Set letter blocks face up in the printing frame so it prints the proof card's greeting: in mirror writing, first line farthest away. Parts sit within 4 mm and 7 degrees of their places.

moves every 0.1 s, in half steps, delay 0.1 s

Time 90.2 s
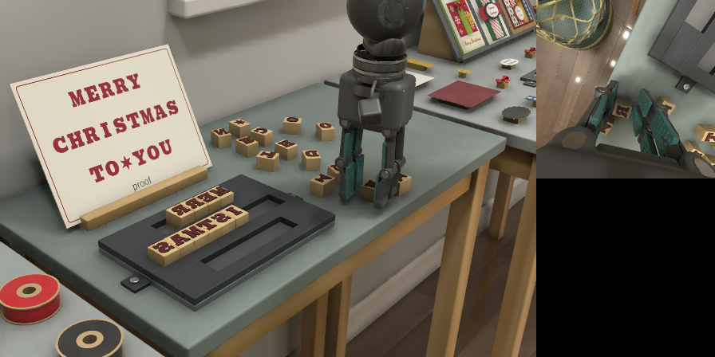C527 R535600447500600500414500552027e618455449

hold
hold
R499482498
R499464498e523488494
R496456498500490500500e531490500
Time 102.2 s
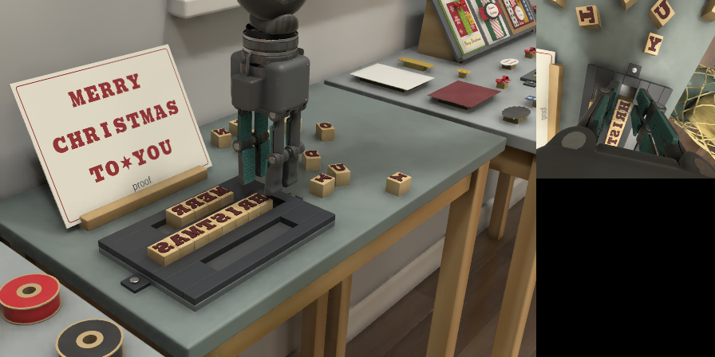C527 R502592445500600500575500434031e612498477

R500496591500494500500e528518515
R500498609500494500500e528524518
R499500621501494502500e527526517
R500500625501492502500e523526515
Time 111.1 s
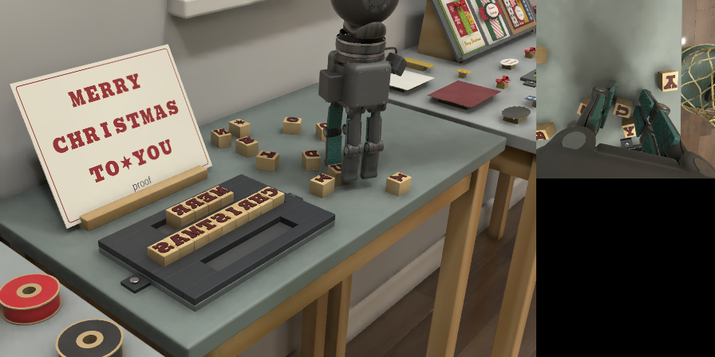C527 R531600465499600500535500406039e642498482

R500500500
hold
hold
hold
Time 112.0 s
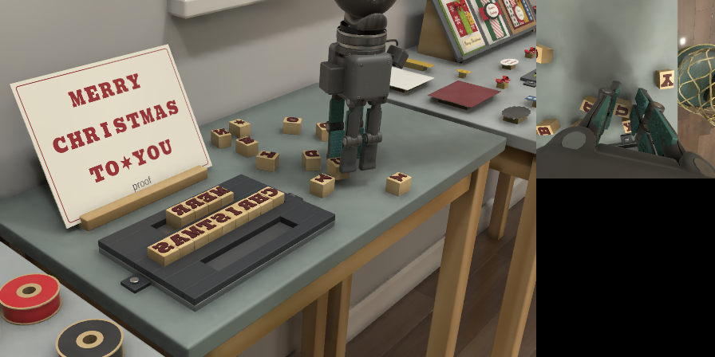C527 R531595464499600500535500406027e643495480

R465470451500488500500
R452484433499484498500e443488491
R442494421500480500500e427496491
R438498414500478500500e419496487
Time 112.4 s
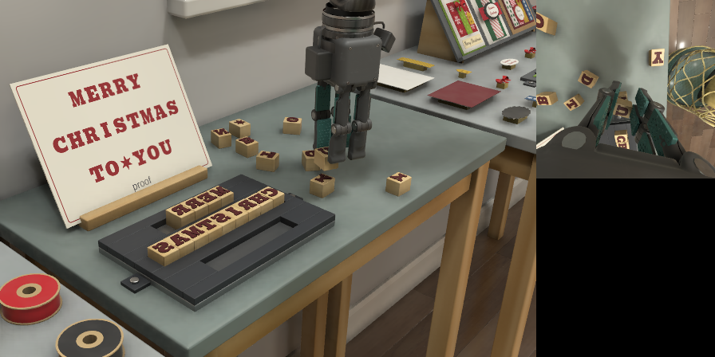C527 R522589453500600500545500411027e630492478

R437498409498478501500e416498484
R437500409498478501500e414502481
R436502411498478501500e413502477
R436502411500478500500e412502472
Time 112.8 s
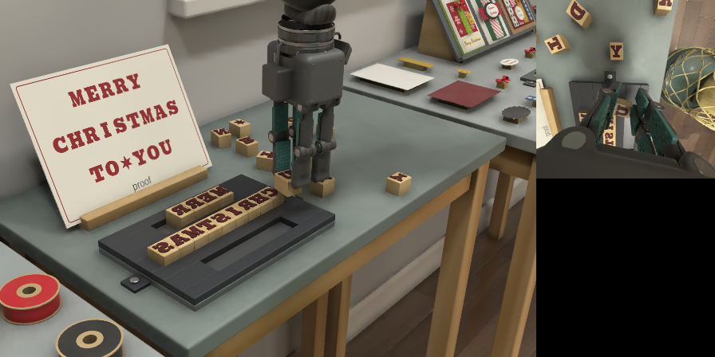C527 R506589431500600500561500421027e611492474

R439500415500480500500e416504471
R446502423498482501500e426506474
R457504437498484501500e440508478
R466506453498488501500e453508482
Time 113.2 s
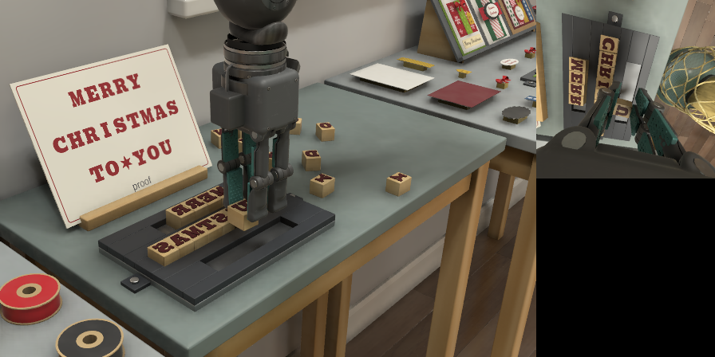C527 R495590415501600500571500429027e594493468

R477506470498492501500e471506488
R489506483e484506493
R496504493501498502500e494504500
Re498502501
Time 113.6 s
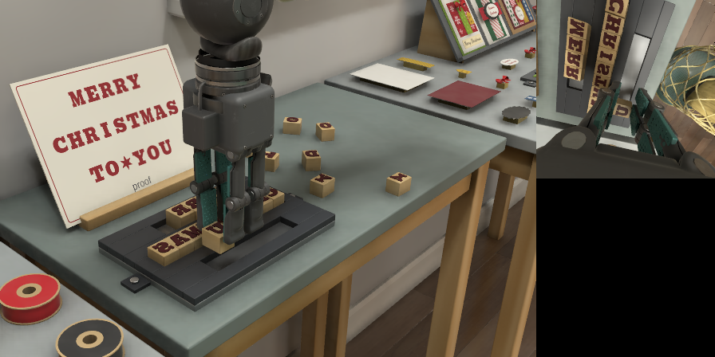C527 R491591409500600500574500433027e590494466

hold
hold
hold
hold
R501508502
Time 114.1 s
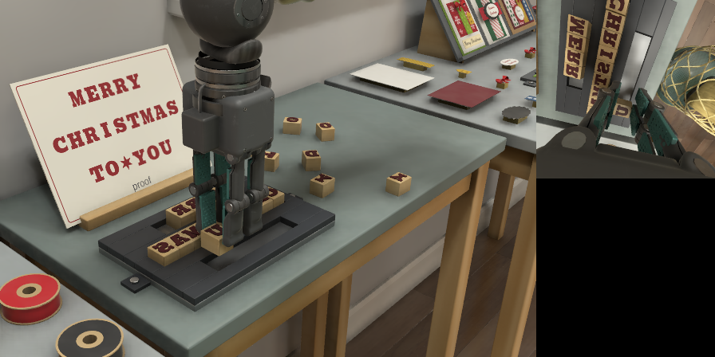C527 R491591409500600500574500433027e590494466

R501518502
R500522500
R499520498
R499518498
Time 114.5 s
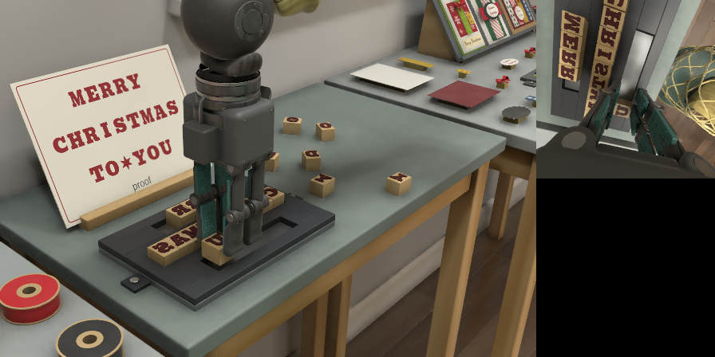C527 R491595409500600500574500433027e588495466

R497516497500500500510
R499510498500500500507
hold
hold
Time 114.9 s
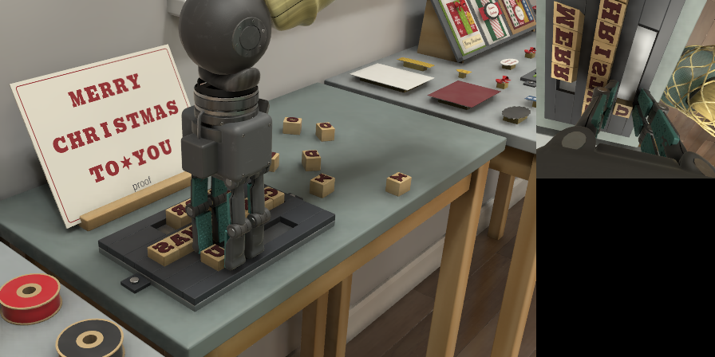C527 R491598409500600500574500433034e587496466

hold
R499500498
hold
hold
hold
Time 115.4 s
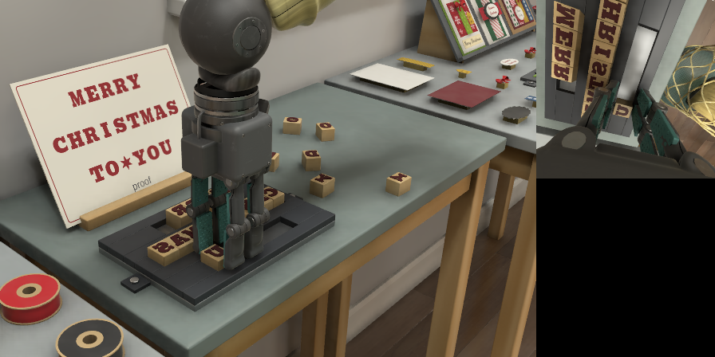C527 R491598409500600500574500433034e587496466

R500480500e507496502
R501462502500502500505e514488501
R508468516500504500500
R514482535500506500500
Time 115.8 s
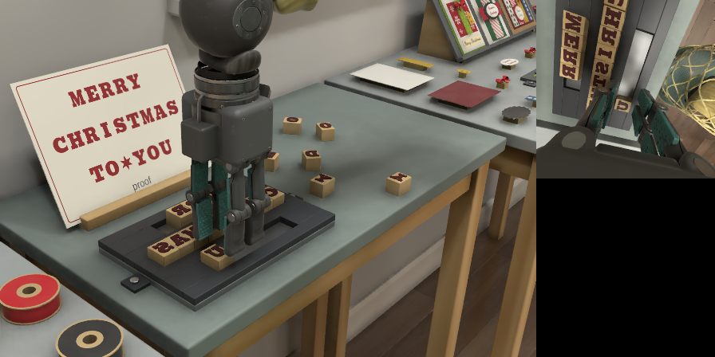C527 R492592410500600500573500432039e590494466

R524492563500510500500
R535496585500514500500e563502531
R544498602500518500500e575508536
R547500612500520500500e581508534
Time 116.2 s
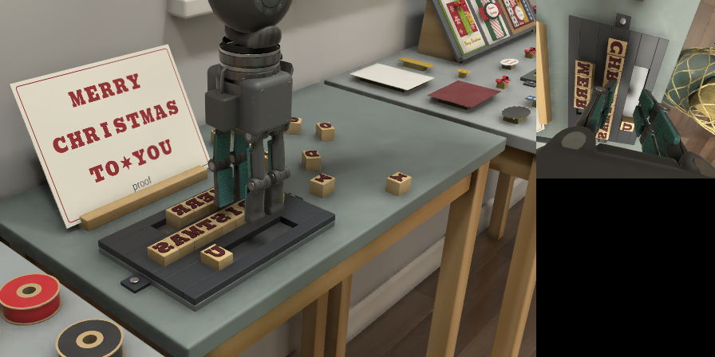C527 R500591431499600500564500424039e604494472

R547500615500520500500e580508530
R547500615500520500500e576508525
R548500616502520499500e573510522
R548500616502520499500e569512520
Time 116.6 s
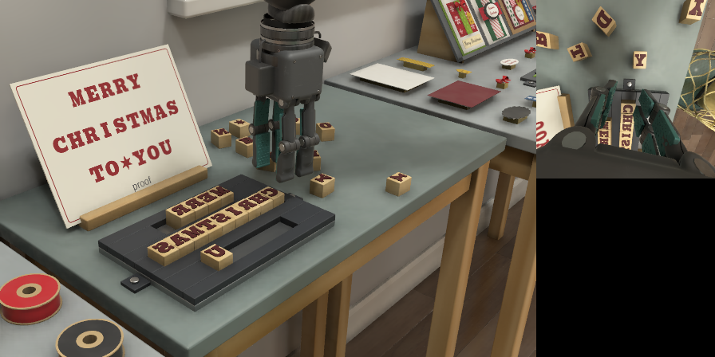C527 R509591454499600500554500416039e621496478

R547500615502520499500e565510516
R545500616500520500500e560510512
R547500615500520500500e557514512
R547500615502520499500e553514510
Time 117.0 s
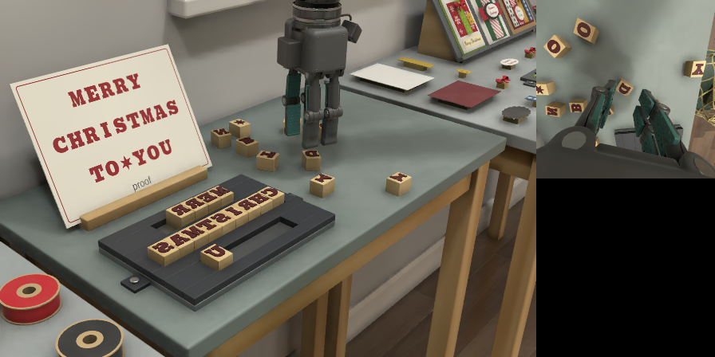C527 R520591479500600499540500408039e636499482

R542500606502518499500e543514508
R536500593502516499500e534512506
R528500571502512499500
R519500547503508500500
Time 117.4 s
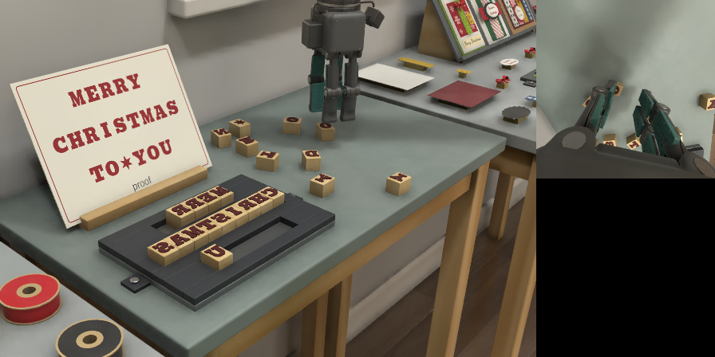C527 R529591500500600499529499404039e643502483

R510500521
hold
R499500498500500500500
hold
hold
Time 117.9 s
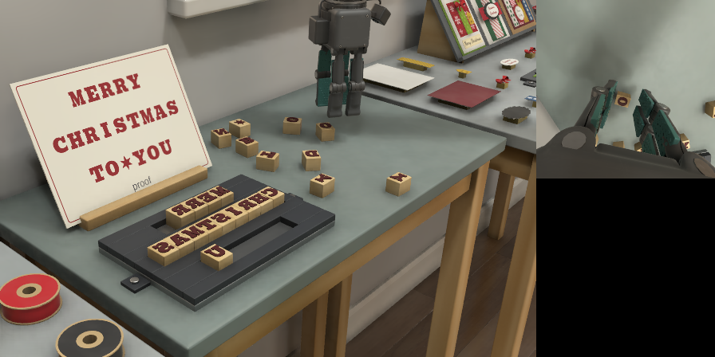C527 R530592503500600500527500404039e645503483

R498520501
R498538501
R498540501e494522508
R500530500e498520507
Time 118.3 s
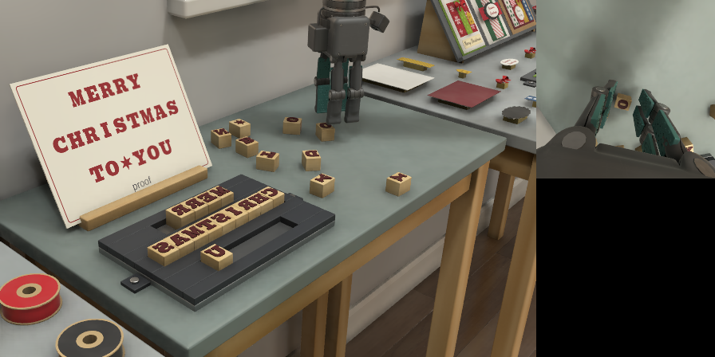C527 R529598503500600500527500404039e643505484

R500514500
R499504498
hold
R502500499500500500461
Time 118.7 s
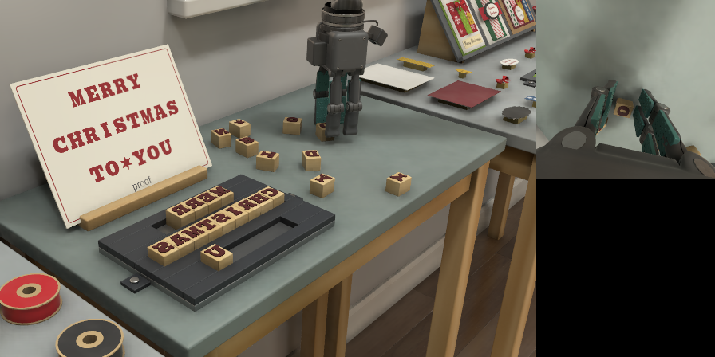C527 R529600503500600500527500404039e643507485

hold
hold
hold
hold
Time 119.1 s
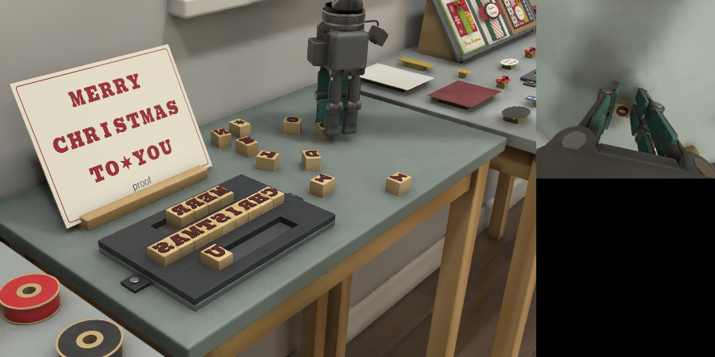C527 R530600503500600500527500404027e643507485

hold
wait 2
R499482498
R497464497
R493454485500496500500
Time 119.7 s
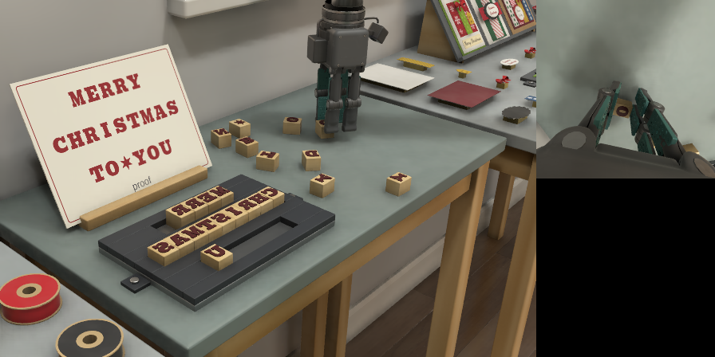C527 R529595502499600500527500404027e644504484

R487458469500494500500e496480493
R478470443500490500500e485484494
R471484422500486500500e476484494
R463492406500484500500e465484493
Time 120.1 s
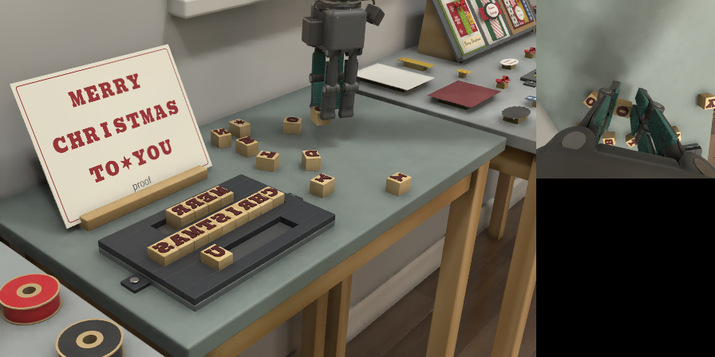C527 R525589491499600500534501406027e641500482

R461498397499482498500e457486492
R460500393499480498500e451484489
R460500393500480500500e449488488
R460498393500480500500e446490488
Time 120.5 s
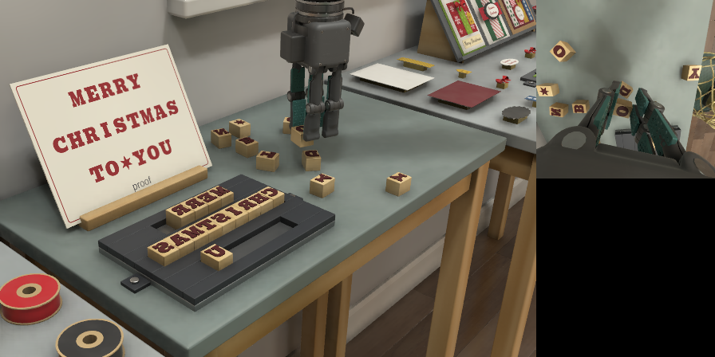C527 R516589468500600501548501412027e630496480

R458500394498482501500e444490487
R458500394498482501500e439490483
R460500393497480500500e435492481
R460498393497480500500e432494478
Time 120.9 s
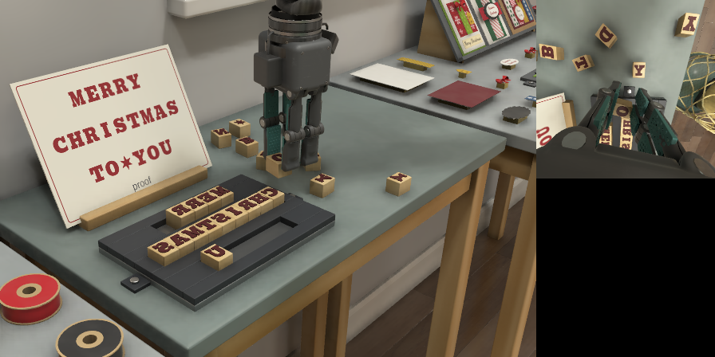C527 R507589444500600500560500420027e617494476

R460500396500482500500e431494477
R462500401500482500500e433496476
R465502409498484501500e438498476
R471506425498486501500e445502478
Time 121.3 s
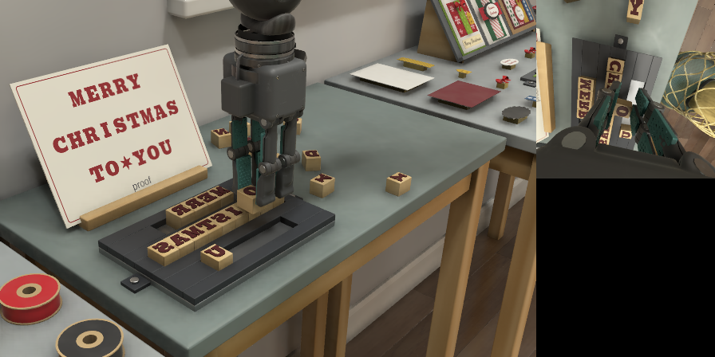C527 R498590423500600500570500429027e601493471

R478506443500490500500e457502483
R487506466500494500500
R493506482
R498504494
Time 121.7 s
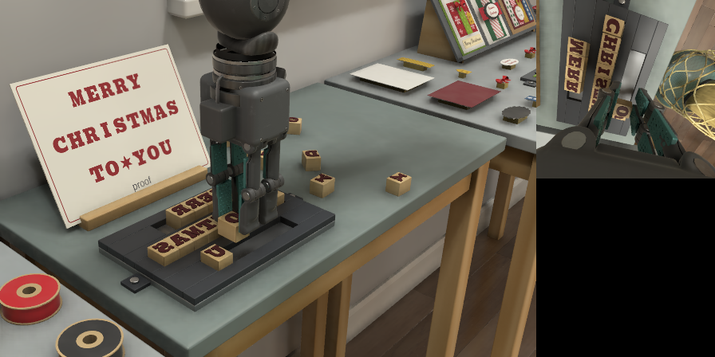C527 R495591414500600500574500433027e594493468

R499502498
hold
hold
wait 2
R502508499
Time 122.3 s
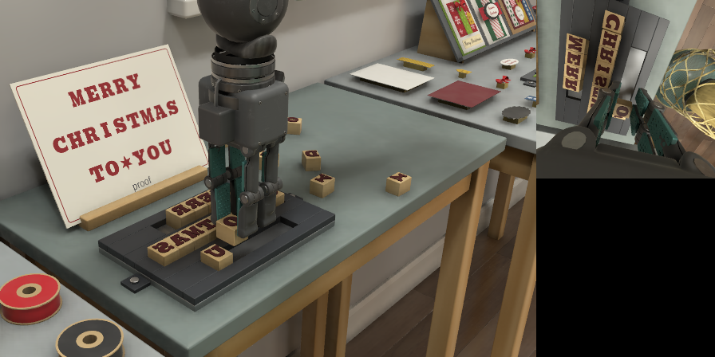C527 R495591414500600500574500433027e594493468

R500518497
R499522498500498500500
R500522500
R499520498
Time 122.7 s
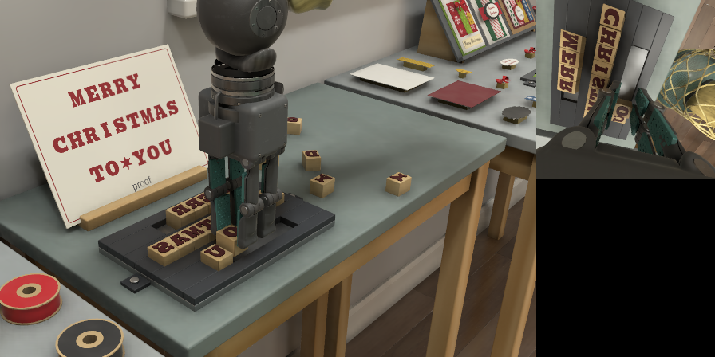C527 R495596413500600500575500433027e593495468

R497516497500500500510e494512502
R497510497500500500507e495514504
Re500504503
hold
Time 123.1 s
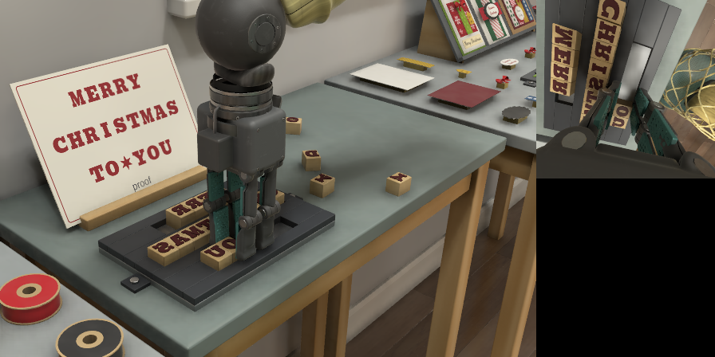C527 R495598413500600500575500433027e592497468

hold
hold
hold
hold
R500480500
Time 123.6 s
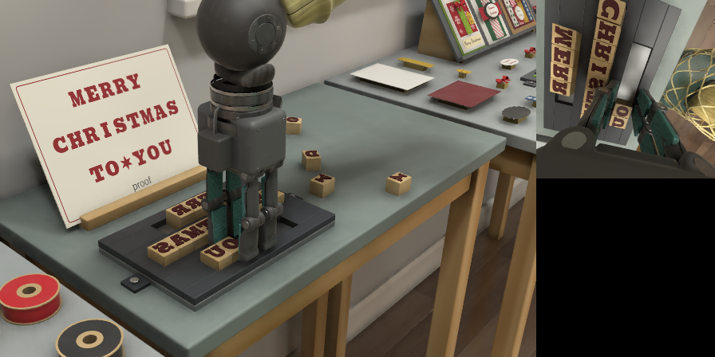C527 R494598413500600500575500433034e592497468

R501464502500502500505
R512466511500512500500
R525482524500524500500e536486509
R543492542500542500500e557480515
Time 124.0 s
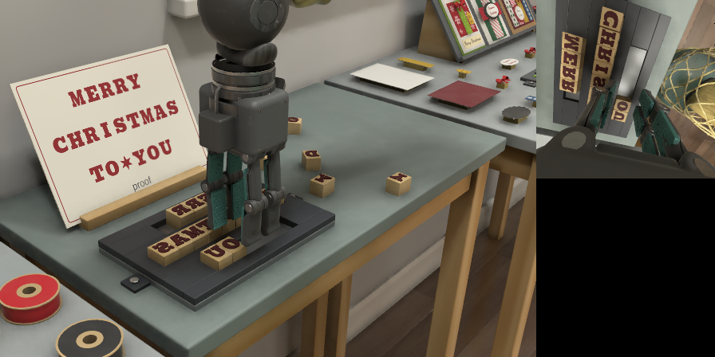C527 R496592415500600500570500429039e597492469

R562494558500558500500e574474516
R575496571500570500500e587470516
R581500578500576500500e594470513
R584500581500580500500e596470508
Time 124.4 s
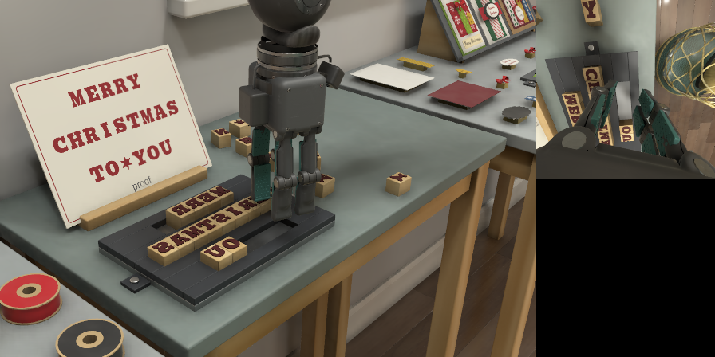C527 R513591430499600500524500403039e615486472

R582498580500580497500e593470505
R582500580500578497500e589474501
R581500578502578499500e590476498
R577500574502574499500e583478493
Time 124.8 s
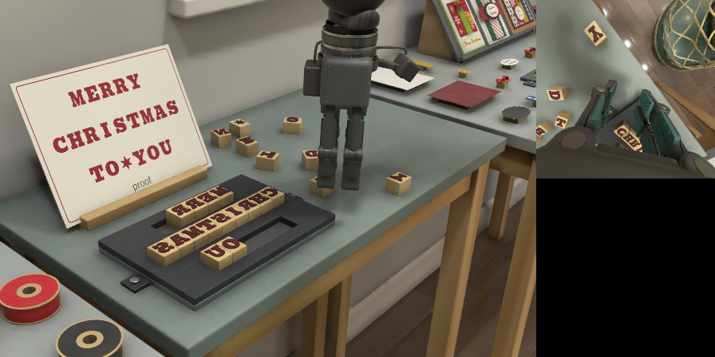C527 R531592448499600500464500407039e636480472

R567500564500564500500e569482492
R550500547500548497500e550488495
R533500533500532497500
R516502516502516499500
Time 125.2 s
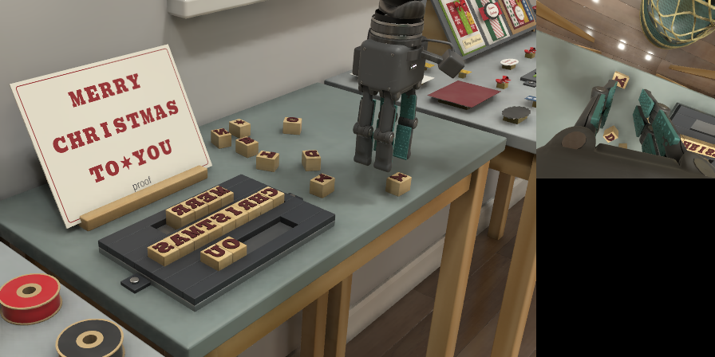C527 R542592458500600500433499425039e649478471

R504500505
hold
R499500498500500500500
hold
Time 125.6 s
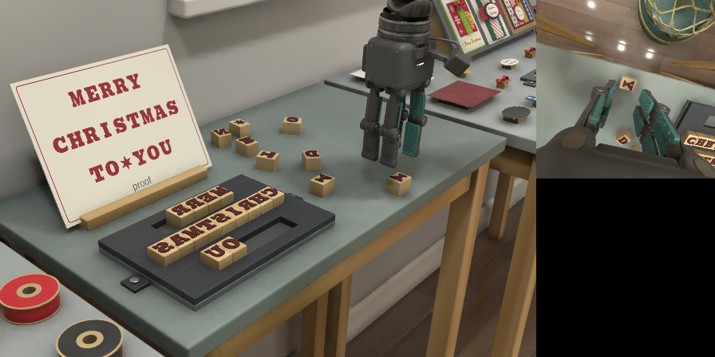C527 R543592460500600500430500429039e649477471

R500500500
hold
hold
R500518500
R500536503
